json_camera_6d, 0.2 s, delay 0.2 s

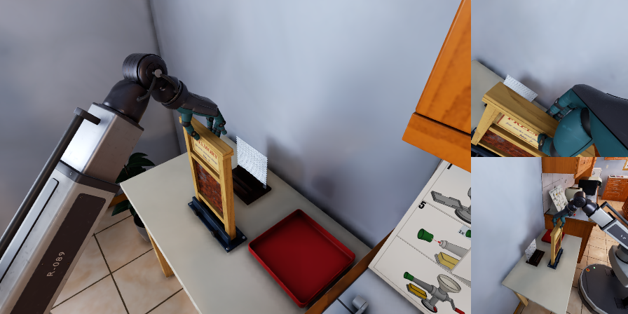R -85 -62 737, 3 77 64, 85 -36 39, 26, tips 15 31 121, 21 72 124, 4 73 123, -13 75 119, -28 88 105. Base. Camera 798, -4 -76 -64
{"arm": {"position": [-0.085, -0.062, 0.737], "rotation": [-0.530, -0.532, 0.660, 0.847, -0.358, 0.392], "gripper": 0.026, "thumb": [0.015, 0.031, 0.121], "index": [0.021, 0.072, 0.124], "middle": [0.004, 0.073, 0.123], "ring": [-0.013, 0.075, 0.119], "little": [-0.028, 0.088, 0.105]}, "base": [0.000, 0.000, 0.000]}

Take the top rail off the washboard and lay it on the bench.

{"arm": {"position": [-0.083, -0.066, 0.736], "rotation": [-0.527, -0.534, 0.661, 0.849, -0.356, 0.390], "gripper": 0.011, "thumb": [0.024, 0.081, 0.087], "index": [0.020, 0.050, 0.117], "middle": [0.005, 0.046, 0.114], "ring": [-0.012, 0.065, 0.117], "little": [-0.028, 0.083, 0.106]}, "base": [0.000, 0.000, 0.000]}
